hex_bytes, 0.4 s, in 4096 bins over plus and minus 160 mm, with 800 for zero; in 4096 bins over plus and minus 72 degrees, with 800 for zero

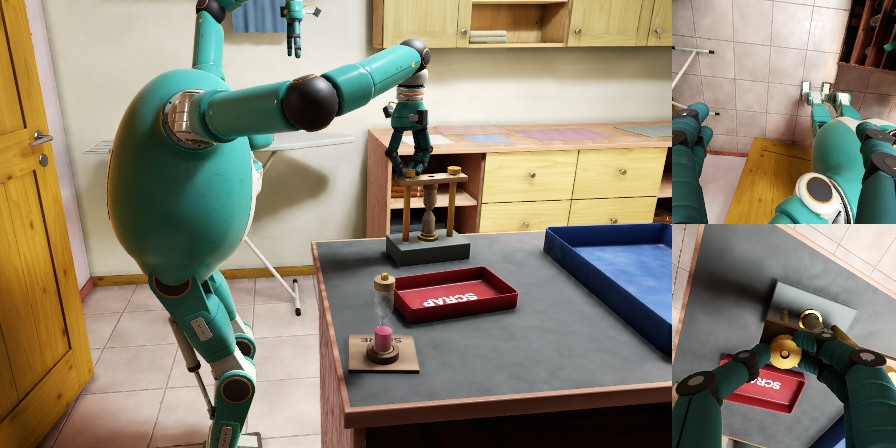R 156 283 1138, 0 100 0, 80 0 59, 19, tips 0 -19 144, 12 16 145, -12 19 146. L -126 58 1737, 0 100 0, 16 0 -99, 126, tips 0 75 145, 12 -74 147, -12 -74 147. Base. Camera 1355, 0 34 94, 100 1 0

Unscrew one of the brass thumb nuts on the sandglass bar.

8067FC7FA8038013BEF7380080B7FA8007F27FF8007F27FF800800800800800800000800800800800800800800800800800800800
